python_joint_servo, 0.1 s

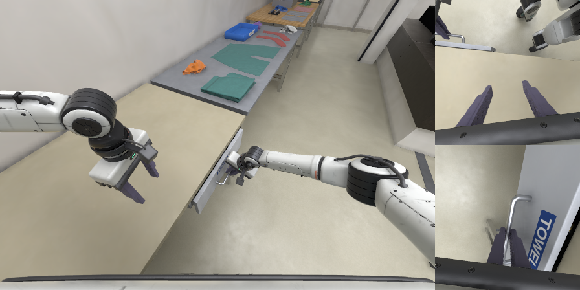R joints 58 19 -99 64 -119 37 -93, 552 -61 683, 31 27 -91, 43 82 39, 12. L joints 107 52 -113 128 92 -76 -30, 347 200 952, 0 0 -100, -97 25 0, 70. Torso joints 408. Base. Head 0 50. Camera 146 -1 1373, 64 0 -77, 0 -100 0
right.servo_j([1.012, 0.336, -1.720, 1.117, -2.078, 0.651, -1.618])
right.gripper.move(0.012)
left.servo_j([1.861, 0.906, -1.979, 2.241, 1.601, -1.327, -0.525])
left.gripper.move(0.070)
torso.move(0.408)
base.move(0.000, 0.000, 0.000)
head.move(0.001, 0.874)

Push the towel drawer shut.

right.servo_j([1.009, 0.296, -1.717, 1.074, -2.062, 0.634, -1.652])
right.gripper.move(0.000)
left.servo_j([1.860, 0.907, -1.979, 2.238, 1.602, -1.326, -0.528])
